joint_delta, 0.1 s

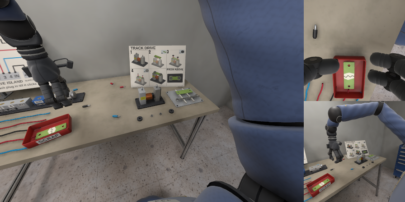R joints 137 -2 -104 103 -62 41 4, 552 252 155, 0 1 -100, -96 -26 0, 45, tips 0 -34 159, 15 33 160, -15 32 160. Torso joints 458. Base. Head -14 40. Camera 138 -22 433, 74 -19 -65, -24 -97 0

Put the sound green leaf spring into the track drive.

R504554487546494492490501t500500500i500501500m500500500 B500500500
